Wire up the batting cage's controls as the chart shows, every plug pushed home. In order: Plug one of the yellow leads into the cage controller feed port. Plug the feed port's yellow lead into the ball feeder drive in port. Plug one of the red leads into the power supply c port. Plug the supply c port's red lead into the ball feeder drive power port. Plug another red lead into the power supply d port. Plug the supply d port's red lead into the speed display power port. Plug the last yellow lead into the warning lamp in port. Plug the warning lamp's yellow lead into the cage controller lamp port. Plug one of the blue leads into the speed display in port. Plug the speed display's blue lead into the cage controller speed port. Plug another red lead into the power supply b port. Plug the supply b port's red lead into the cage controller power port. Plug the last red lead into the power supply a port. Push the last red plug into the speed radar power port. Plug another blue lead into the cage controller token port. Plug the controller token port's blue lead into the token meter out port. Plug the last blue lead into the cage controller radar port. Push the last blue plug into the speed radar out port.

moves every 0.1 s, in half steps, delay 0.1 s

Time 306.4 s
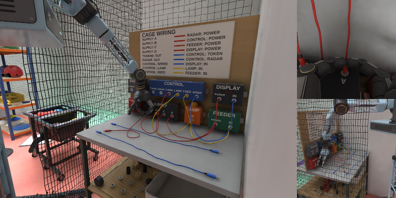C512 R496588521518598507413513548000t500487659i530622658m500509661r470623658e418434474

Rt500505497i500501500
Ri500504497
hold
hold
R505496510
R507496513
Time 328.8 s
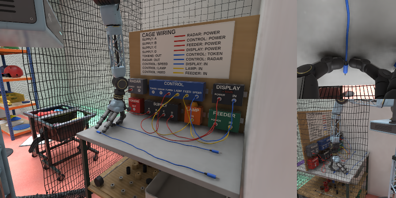C512 R447599494485599502447494415008t500483656i530625656m500514660r470625657e450417468

hold
Rt500503501m500495500
Rt500500501i500499501m500497498r500499501
Rt500504497i500495505m500491494r500493506
Rt500508495i500493506m500485490
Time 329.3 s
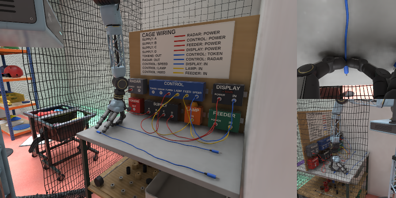C512 R448599493485599502447494415001t500486657i530625657m500510660r470625657e450417468

R501500498t500506496i500492507m500489493r500492506
R506482487t500508497i500492506m500487493r500492506
R514460477i500494504m500486492r500492506
R520444471t500507497i500495504m500488493r500492505
R517438467500502500500t500504498i500492505m500492496r500492505
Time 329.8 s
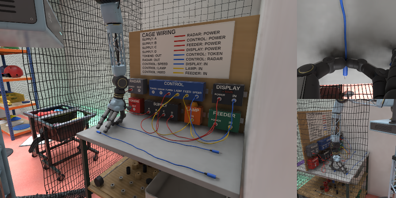C512 R449595491485599502447494415000t500487656i530612667m500508659r470613666e452413466

R506436466497508501500i500492505r500492505
R494430465495514503500i500495503r500492505
R477422461494520505500t500506498i500496502m500490495r500492504
R463412459492524504500t500507497i500496502m500489494
R453408456492526504500t500508496i500496502m500487492r500496502e459408470
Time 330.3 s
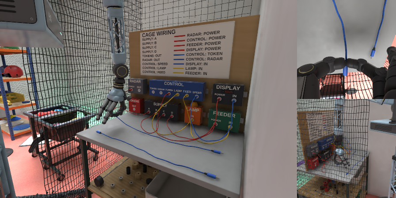C512 R449578482484599502440491421000t500486657i530604672m500508659r470600674e454395460

R449406457492526504500t500510495i500496502m500484491r500497501e456408465
R449406455492526504500t500511494i500496502m500483489r500497501
R449406455492526504500m500482488
R447408456494526505500t500512493i500497501m500481488
R447408456494526506500
